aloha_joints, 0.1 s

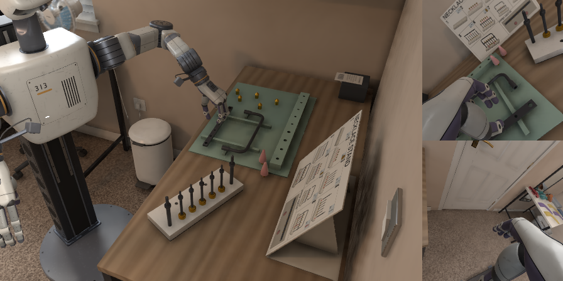R joints 91 71 -69 134 -112 103 -100, 443 -298 241, 0 0 -100, 91 -41 0, 96, tips 15 -12 123, 21 106 124, 4 106 125, -13 107 122, -28 104 102. L joints 116 113 -118 137 55 -66 44, 370 429 102, 1 -1 -100, -97 -23 -1, 30, tips 15 -24 124, 24 -69 126, 6 -69 126, -10 -40 66, -21 -39 60. Torso joints 634. Base. Camera 1135 -402 897, -53 57 -62, 73 68 -1
[2.024, 1.978, -2.064, 2.400, 0.964, -1.152, 0.775, 0.31, 0.015, -0.024, 0.124, 0.024, -0.069, 0.126, 0.006, -0.069, 0.126, -0.010, -0.040, 0.066, -0.021, -0.039, 0.060, 1.597, 1.238, -1.201, 2.345, -1.947, 1.791, -1.739, 1.00, 0.015, -0.012, 0.123, 0.021, 0.106, 0.124, 0.004, 0.106, 0.125, -0.013, 0.107, 0.122, -0.028, 0.104, 0.102, 0.634, 0.000, 0.000, 0.000]

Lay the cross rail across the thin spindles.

[2.000, 2.099, -2.073, 2.342, 0.927, -1.110, 0.707, 0.31, 0.015, -0.024, 0.124, 0.024, -0.069, 0.125, 0.006, -0.069, 0.126, -0.010, -0.040, 0.065, -0.021, -0.039, 0.060, 1.595, 1.237, -1.203, 2.344, -1.950, 1.790, -1.738, 1.00, 0.015, -0.012, 0.123, 0.021, 0.106, 0.124, 0.004, 0.106, 0.125, -0.013, 0.107, 0.122, -0.028, 0.104, 0.102, 0.635, 0.000, 0.000, 0.000]
